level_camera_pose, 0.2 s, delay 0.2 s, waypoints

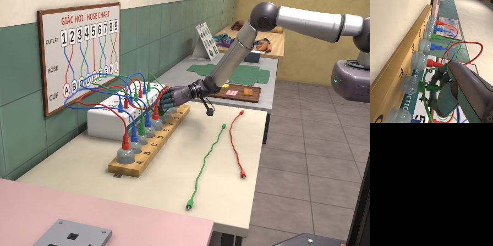R -74 479 1425, -87 44 19, -29 -17 -94, 0, tips 12 35 106, 19 55 109, 6 45 62, -10 43 56, -22 42 50. Base. Camera 566, 2 35 94, 100 -6 0
R482620606413544519471483406000t500500500i500500500m500500500r500500500l500500500 B500500500

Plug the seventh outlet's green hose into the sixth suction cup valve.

R481620606413545520470484406000t509521487i505477483m500500499
